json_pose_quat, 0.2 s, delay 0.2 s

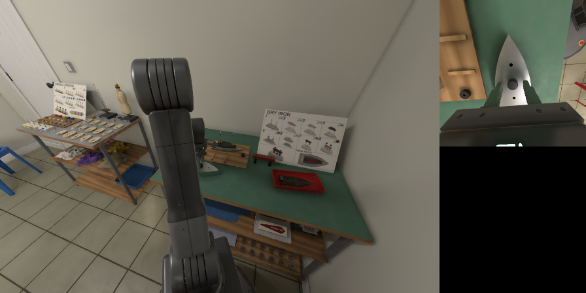R 500 -90 60, 0 0 -100, -84 54 0, 44. Camera -85 -25 603, 77 -23 -60, -28 -96 0
{"arm": {"position": [0.500, -0.090, 0.060], "rotation": [0.001, 0.481, -0.877, 0.001], "gripper": 0.044}}

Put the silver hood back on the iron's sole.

{"arm": {"position": [0.500, -0.090, 0.053], "rotation": [0.000, 0.481, -0.877, 0.002], "gripper": 0.004}}
